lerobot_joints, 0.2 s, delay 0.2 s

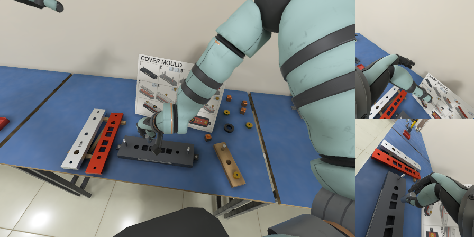R joints 124 33 -131 122 29 -39 135, 428 -9 126, 7 3 -100, 77 64 7, 11, tips 14 27 104, 20 50 106, 5 50 105. L joints 107 78 -54 127 98 -87 163, 460 99 510, 41 -75 -52, -86 -51 7, 81, tips 13 10 103, 18 -89 104, 3 -89 105. Torso joints 259. Base. Head -16 45. Camera 127 -22 580, 60 -19 -77, -27 -96 3
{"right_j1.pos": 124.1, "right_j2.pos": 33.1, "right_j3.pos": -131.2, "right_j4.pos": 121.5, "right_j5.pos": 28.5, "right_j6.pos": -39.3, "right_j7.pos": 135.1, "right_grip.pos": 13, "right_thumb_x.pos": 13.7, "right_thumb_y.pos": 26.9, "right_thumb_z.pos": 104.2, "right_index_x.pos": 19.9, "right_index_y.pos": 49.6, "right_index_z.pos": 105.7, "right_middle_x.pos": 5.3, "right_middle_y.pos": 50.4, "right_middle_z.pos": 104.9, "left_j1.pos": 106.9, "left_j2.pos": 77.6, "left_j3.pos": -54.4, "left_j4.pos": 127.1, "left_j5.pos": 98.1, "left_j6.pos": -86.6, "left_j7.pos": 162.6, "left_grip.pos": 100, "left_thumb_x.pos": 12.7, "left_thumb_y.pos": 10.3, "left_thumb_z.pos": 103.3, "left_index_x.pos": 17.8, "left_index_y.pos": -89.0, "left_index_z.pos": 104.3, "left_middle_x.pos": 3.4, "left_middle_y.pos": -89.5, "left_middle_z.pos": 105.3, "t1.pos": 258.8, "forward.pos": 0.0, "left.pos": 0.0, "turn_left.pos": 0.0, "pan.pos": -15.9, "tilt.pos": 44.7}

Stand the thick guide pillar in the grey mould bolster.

{"right_j1.pos": 118.8, "right_j2.pos": 22.0, "right_j3.pos": -126.5, "right_j4.pos": 109.9, "right_j5.pos": 41.8, "right_j6.pos": -46.3, "right_j7.pos": 136.6, "right_grip.pos": 0, "right_thumb_x.pos": 14.4, "right_thumb_y.pos": 44.0, "right_thumb_z.pos": 98.1, "right_index_x.pos": 17.9, "right_index_y.pos": 39.3, "right_index_z.pos": 102.0, "right_middle_x.pos": 4.9, "right_middle_y.pos": 41.9, "right_middle_z.pos": 101.0, "left_j1.pos": 107.4, "left_j2.pos": 77.5, "left_j3.pos": -54.3, "left_j4.pos": 126.8, "left_j5.pos": 98.6, "left_j6.pos": -86.8, "left_j7.pos": 162.6, "left_grip.pos": 100, "left_thumb_x.pos": 12.7, "left_thumb_y.pos": 10.2, "left_thumb_z.pos": 103.3, "left_index_x.pos": 17.8, "left_index_y.pos": -89.0, "left_index_z.pos": 104.3, "left_middle_x.pos": 3.4, "left_middle_y.pos": -89.5, "left_middle_z.pos": 105.3, "t1.pos": 256.6, "forward.pos": 0.1, "left.pos": 0.1, "turn_left.pos": 0.0, "pan.pos": -15.8, "tilt.pos": 44.7}
